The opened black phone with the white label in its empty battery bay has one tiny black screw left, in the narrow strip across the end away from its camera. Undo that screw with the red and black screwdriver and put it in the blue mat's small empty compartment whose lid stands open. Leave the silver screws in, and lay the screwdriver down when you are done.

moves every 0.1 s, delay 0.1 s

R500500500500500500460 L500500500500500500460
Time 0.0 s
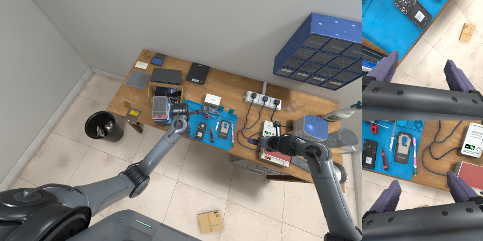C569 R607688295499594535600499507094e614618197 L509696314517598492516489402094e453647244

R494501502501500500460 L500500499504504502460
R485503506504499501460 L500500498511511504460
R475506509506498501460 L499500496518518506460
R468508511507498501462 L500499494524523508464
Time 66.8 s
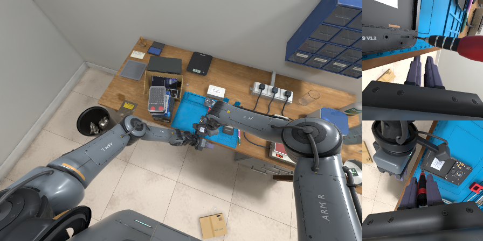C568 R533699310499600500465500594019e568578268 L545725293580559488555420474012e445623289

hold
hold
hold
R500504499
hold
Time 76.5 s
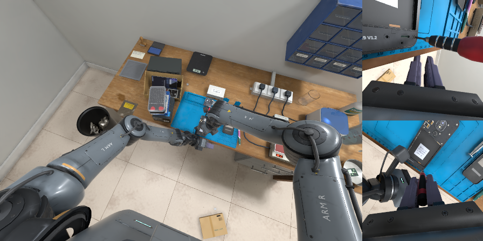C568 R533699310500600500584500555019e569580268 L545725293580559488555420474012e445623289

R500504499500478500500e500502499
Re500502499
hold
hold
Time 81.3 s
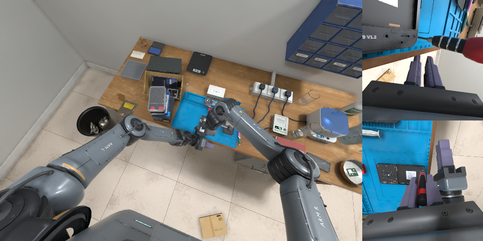C568 R533698310500600500481500402019e575607255 L545725293580559488555420474012e445623289

R499499501500553500500e500499501
R499499500500553500500e500500500
R499500500500553500500
R500501500500553500500e499501500
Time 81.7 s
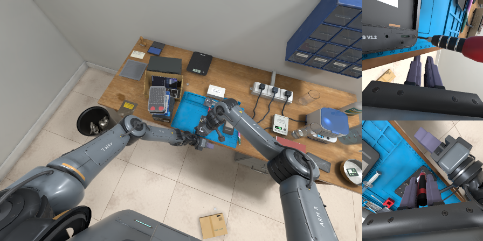C568 R533698310500600500416500446019e575606255 L545725293580559488555420474012e445623290

R500501499500553500500e501499500
R500500501500551500500e501499499
R500501501500544501500
R500501500500534500500
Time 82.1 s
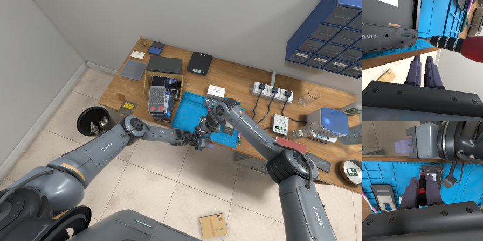C568 R533698310500600500403500523019e575607255 L545725293580559488555420474012e445623289

R500500499500519500500
hold
hold
hold
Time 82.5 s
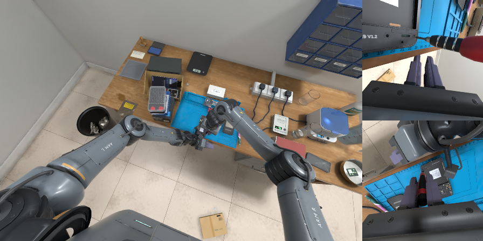C568 R533698310500600500415500552019e574609254 L545725293580559488555420474012e445623289

hold
R501500500
hold
hold
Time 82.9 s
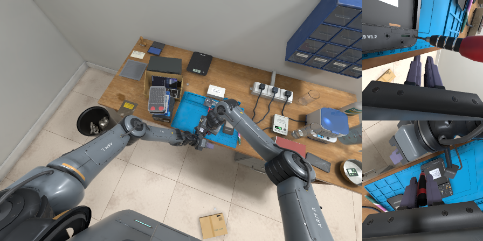C568 R533698310500600500415500552019e574609254 L545725293580559488555420474012e445623289

hold
R500501501
hold
R500502499
R500504498500498500500
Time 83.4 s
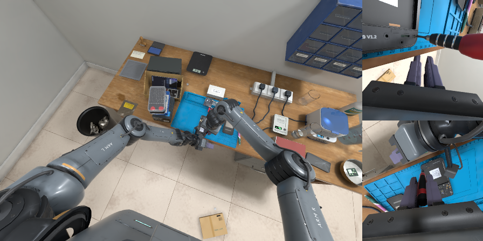C568 R533699310500600500415500552019e574609254 L545725293580559488555420474012e445623289

R500504497500485500500
R500504497500470500500e502492505
R500504497500464500500
R500504497499463500500
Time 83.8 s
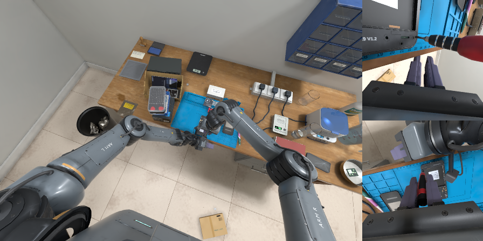C568 R533699310500600501405500531019e575607255 L545725293580559488555420474012e445623289

R500504498499462499500
R500504497499462499500
R500504497499462500500
R501504497500465500500
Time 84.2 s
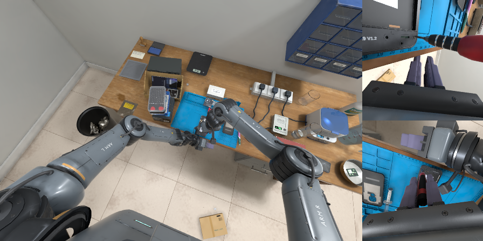C568 R533699310500600500403500475019e575603257 L545725293580559488555420474012e445623289

R500504497500478500500
R500504497499492500500
hold
hold
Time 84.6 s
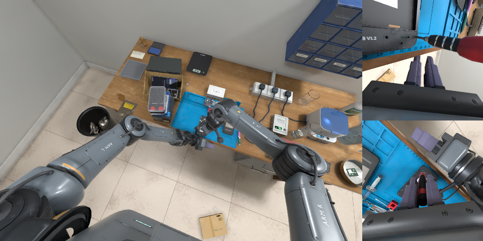C568 R533699310500600501417500445019e576601258 L545725293580559488555420474012e445623289

hold
hold
hold
hold
R500504497499484500500
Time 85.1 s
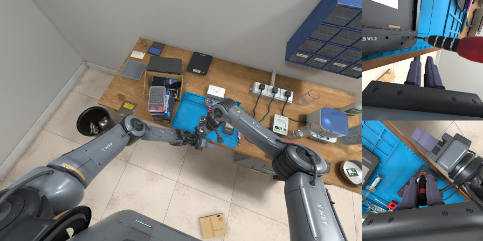C568 R533699310500600501417500445019e576601258 L545725293580559488555420474012e445623289

R501504497499468500500e499491505
R501504497499463500500e499489506
R501504497500463499500
R500504497500462499500
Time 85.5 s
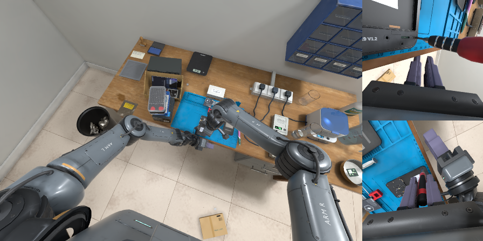C568 R533699310499600500449500414019e576598259 L545725293580559488555420474012e445623289

R501504498499462499500
R501504498499462499500
R501504498500462499500
R501504498500462500500
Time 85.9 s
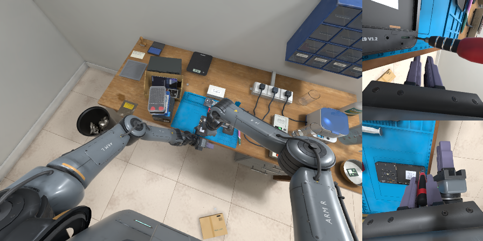C568 R533699310500600501504501400019e576594261 L545725293580559488555420474012e445623289

R501504498499463500500e495488506
R500504498499463499500
R500504498500462499500
R500504498500462499500
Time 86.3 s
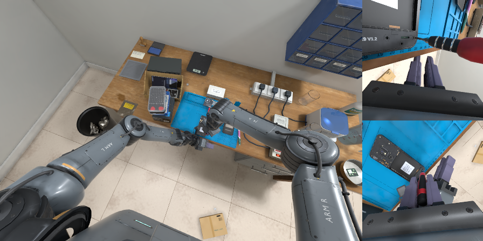C568 R533699310500600500557500418019e574589264 L545725293580559488555420474012e445623289

R501504498500465500500
R501504498500478500500
hold
hold
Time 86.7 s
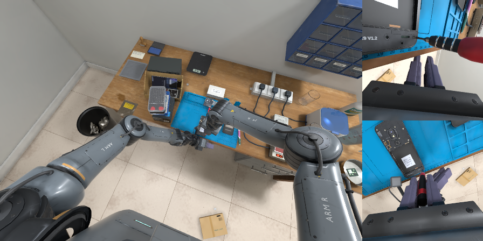C568 R533699310499600500585501447019e573585265 L545725293580559488555420474012e445623289

hold
hold
hold
hold
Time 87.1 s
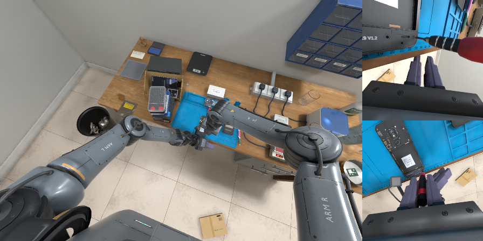C568 R533699310499600500585501447019e573585265 L545725293580559488555420474012e445623289

R500504498500484499500
R500504499500468499500
R500504499500463499500
R500504499500462500500
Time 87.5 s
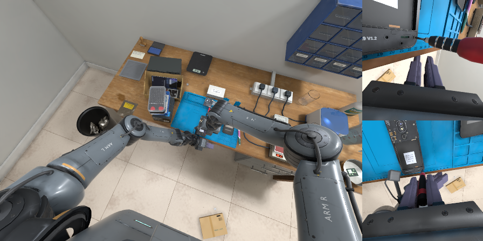C568 R533699310500600500597500475019e572583266 L545725293580559488555420474012e445623289

R500504499500462500500e495496503
R500504499500463499500e496501501
R500504499500462499500e498503500
R500504499500465500500e500503499
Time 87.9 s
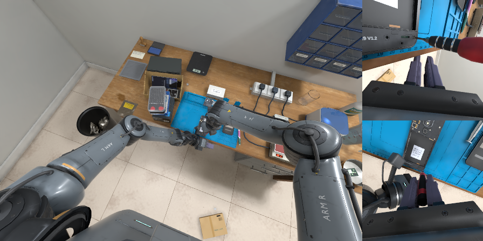C568 R533699310500600500595500531019e570580268 L545725293580559488555420474012e445623289

R501504498500478500500e502504498
hold
hold
hold
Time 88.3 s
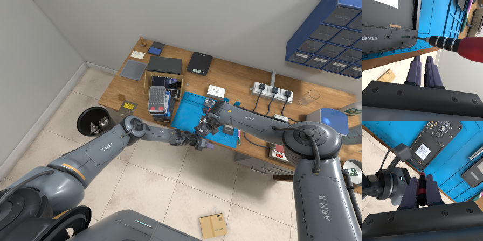C568 R533699310500600500584500555019e570581267 L545726293580559488555420474012e445623289

R500504499
hold
hold
R500504498500497500500
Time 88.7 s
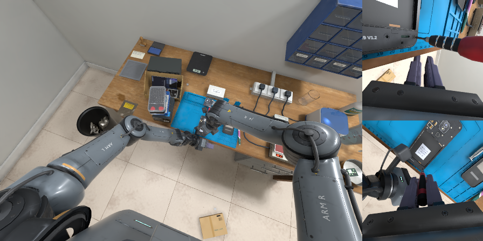C568 R533699310500600500584500555019e570581267 L545726293580559488555420474012e445623289

R500504499500484500500
R500504499500470500500e499501500
R500504499500464500500e500502499
R500504499501463500500e500502500
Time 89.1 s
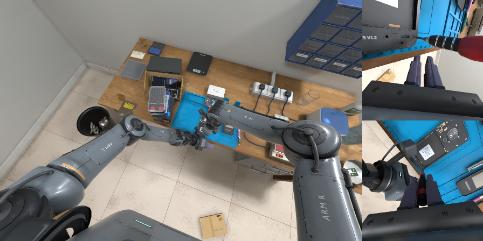C568 R533699310500600499563501577019e569580268 L545725293580559488555420474012e445623289

R500504499501462500500e501504499
R500504499500462500500e499502500
R500504499500463500500e499502500
R500504499501462500500e498499501
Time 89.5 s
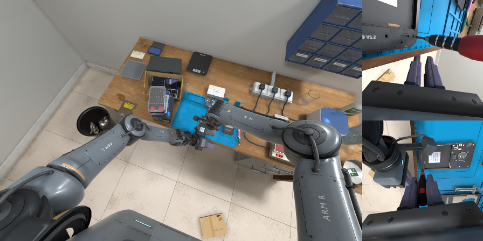C568 R533699310500600499512501599019e569580268 L545725293580559488554420474012e445623289

R500504499501462500500e495496503
R499504499500462500500
R499504499500462500500
R499504499501465500500
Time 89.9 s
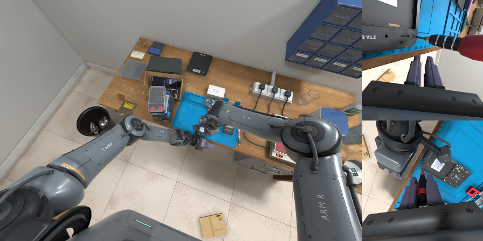C568 R533699310500600499456500590019e568577269 L545725293580559488554420474012e445623289

R500504499501478500500
hold
hold
hold
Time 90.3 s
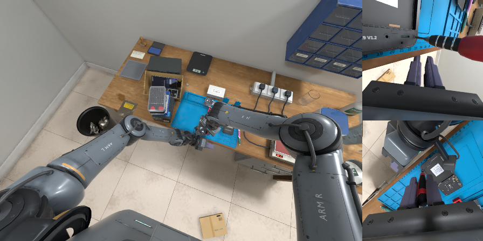C568 R533699310500600500434500575019e566574270 L545725293580559488555420474012e445623289

hold
hold
hold
hold
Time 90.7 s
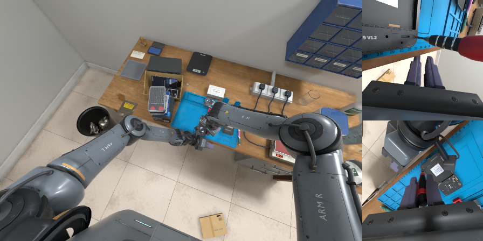C568 R533699310500600500434500575019e566574270 L545725293580559488555420474012e445623289

hold
R499502499
R499500500500502500500
R499499500500513500500
R500498501500526500500
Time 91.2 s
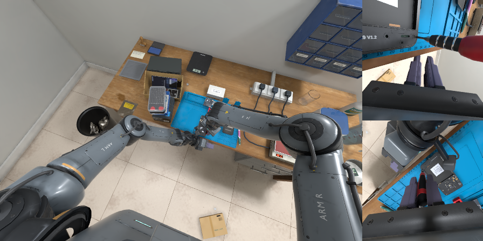C568 R533698310500600500435500576019e566574270 L545725293580559488555420474012e445623289

R501498501500540500500
R500500500500550500500
R500500500500554500500
R500500500500555500500
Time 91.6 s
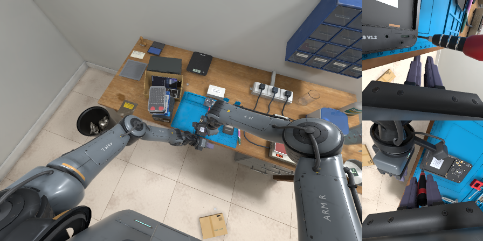C568 R533698311500600500487500599019e569579268 L545725293580559488555420474012e445623290

R501500500500555500500
R500500500500555500500
R500501500500555500500
R500501500500555500500
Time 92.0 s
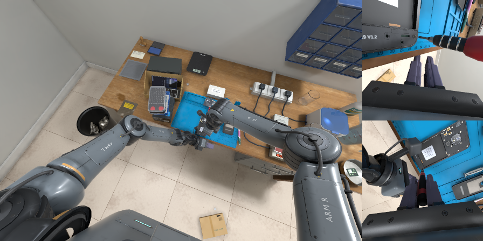C568 R533698310500600500565500576019e573587265 L545725293580559488555420474012e445623290

R501500500500555500500
R500500500500554500500
R500500500500554500500
R500500499500555500500
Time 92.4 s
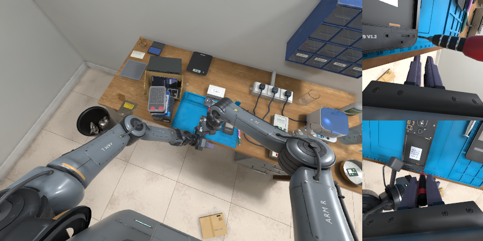C568 R533698311500600500600500502019e575594261 L545725293580559488555420474012e445623290

R500500499500556500500
R500500500500555500500
R500500500500555500500
R500500500500555500500
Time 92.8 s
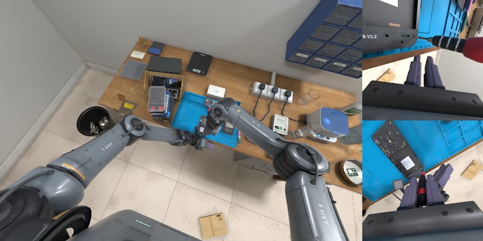C568 R533698310500600500568500426019e576600258 L545725293580559488555420474012e445623290

R500501500500555500500e498510496
R500501500500555500500
R500500500500555500500e498505498
R500500499500555500500e499501499
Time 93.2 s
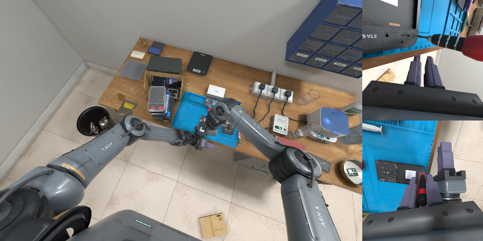C568 R533698310500600500490500401019e575605256 L545725293580559488555420474012e445623290

R499499501500555500500e499500500
R499500500500555500500e499500501
R499500500500555500500e500501500
R500500501500555501500e500500500
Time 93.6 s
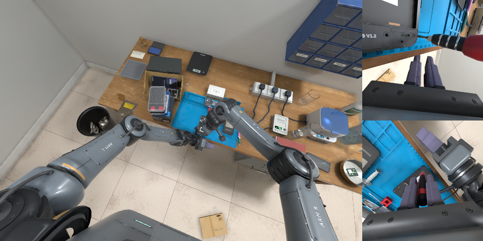C568 R533698310500600500419500442019e575606255 L545725293580559488555420474012e445623289

R500500500500555501500
R500500500500554500500e498507496
R500502499500546500500
R500501500500535500500
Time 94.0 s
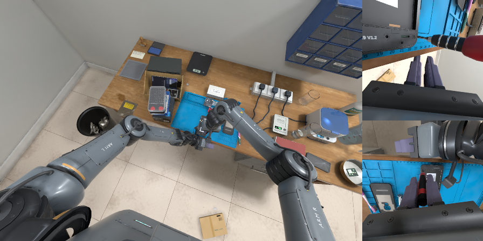C568 R533698310500600500402500521019e575608254 L545726293580559488555420474012e445623289

R500500500500520500500
hold
R500500501
hold
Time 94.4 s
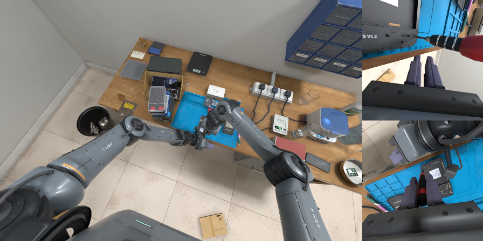C568 R533699310500600500415500553019e574610253 L545726293580559488555420474012e445623289

hold
R500500500
R500501500
R500502499
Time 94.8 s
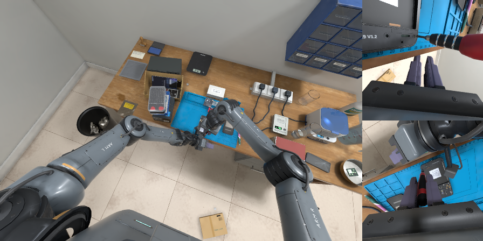C568 R533699310500600500415500552019e574610253 L545726293580559488555420474012e445623289

R500504498500497500500
R500504497500484500500
R500504497500470500500
R500504498499464500500
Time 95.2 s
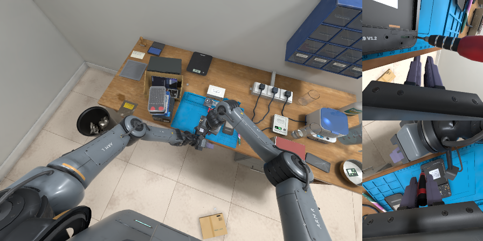C568 R533699310500600501410500543019e574610253 L545726293580559488555420474012e445623289

R500504498499465500500
R500504497500478499500
hold
hold
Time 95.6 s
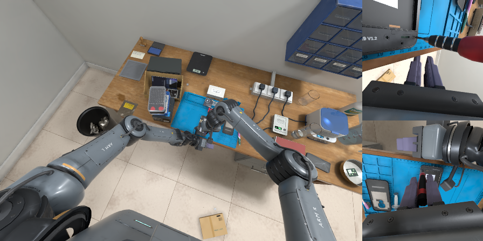C568 R533699310500600501400500499019e575607255 L545726293580559488554420474012e445623289

R501504498
hold
hold
hold
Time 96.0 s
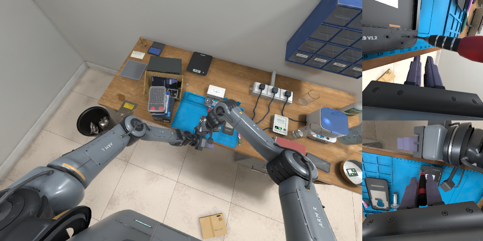C568 R533699310500600501400500498019e575607255 L545726293580559488555420474012e445623289

hold
R501504498499484500500
R501504497499468500500e502491505
R501504497500463500500
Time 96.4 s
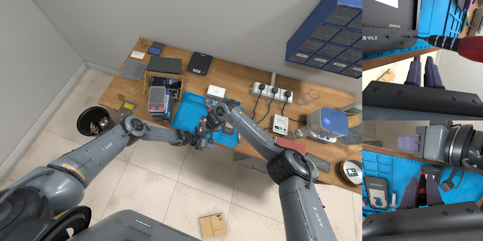C568 R533699310500600500401500489019e575607255 L545726293580559488555420474012e445623289

R501504497500465500500
R501504497499478499500
R501504498499492499500
hold
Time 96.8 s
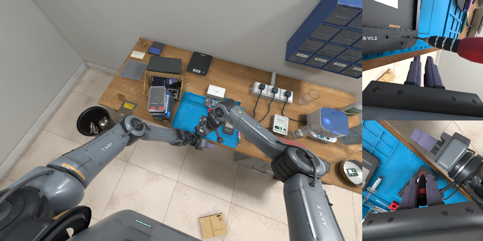C568 R533698310500600501416500446019e576603257 L545725293580559488555420474012e445623289

hold
hold
hold
hold
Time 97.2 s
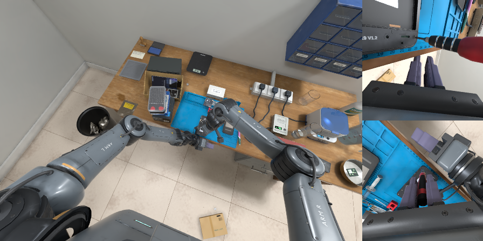C568 R533699310500600500417500445019e576603257 L545725293580559488555420474012e445623289

R501504497500484500500
R501504497500468500500
R501504498499463499500
R501504498499462499500
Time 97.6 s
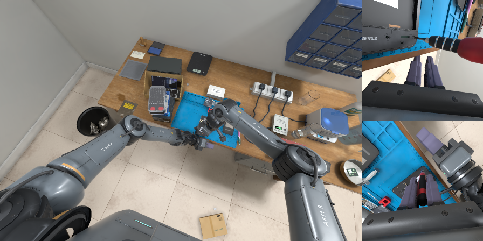C568 R533699310499600501432500427019e577601257 L545725293580559488555420474012e445623289

R501504498500462499500
R501504498500463500500e499489505
R501504498500462500500
R501504498500464499500
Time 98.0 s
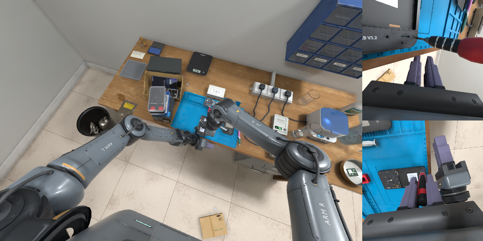C568 R533699310499600500482500402019e576597260 L545725293580559488555420474012e445623289

R501504498500478499500
hold
hold
R501504498500484499500
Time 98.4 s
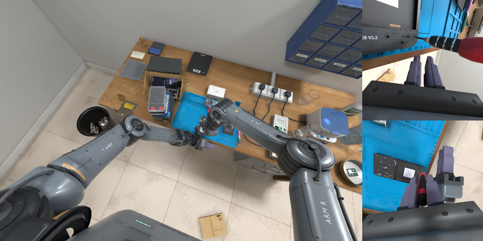C568 R533699310499600500515500401019e576594261 L545726293580559488555420474012e445623289

R501504499500468499500
R501504499499462499500
R501504499500465499500
R501504498500478500500
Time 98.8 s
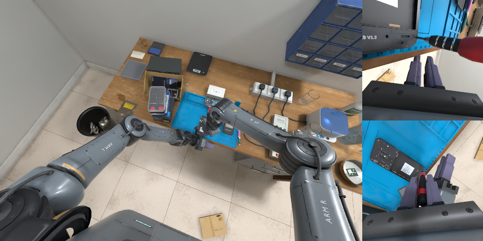C568 R533699310500600500551500414019e575592262 L545726293580559488555420474012e445623289

hold
hold
hold
hold
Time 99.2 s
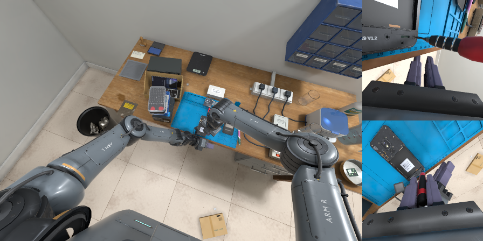C568 R533699310499600500566501425019e575590263 L545726293580559488555420474012e445623289

hold
hold
R500504498500484499500
R500504499500468499500e494490506
R500504499500463499500e493488507
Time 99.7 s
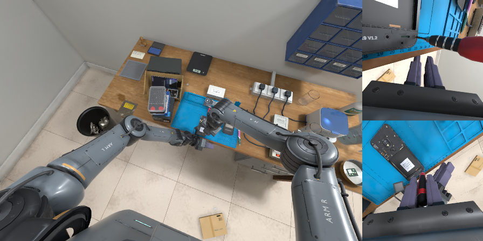C568 R533699310500600500573501432019e575590263 L545726293580559488555420474012e445623289

R500504499500462500500
R500504499500462500500
R500504499500465500500
R500504498500478499500
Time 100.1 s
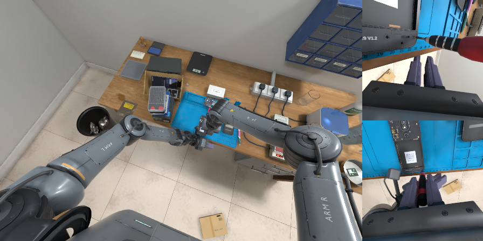C568 R533698310500600500598500482019e572584266 L545725293580559488555420474012e444623290

hold
R501504498500498500500
hold
hold
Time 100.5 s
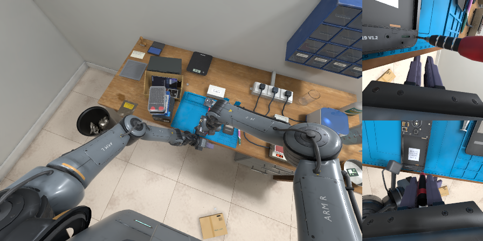C568 R533698310500600500600500501019e571582267 L545725293580559488555420474012e445623290

hold
hold
hold
R500504498500484499500
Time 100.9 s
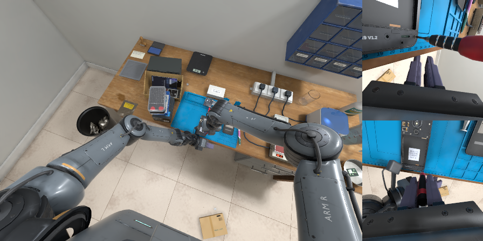C568 R533698310499600500600501501019e571582267 L545725293580559488555420474012e445623290

R500504498500468499500
R500504499500463500500e496498502
R500504499500463500500e499503500
R500504498500463500500e499502500
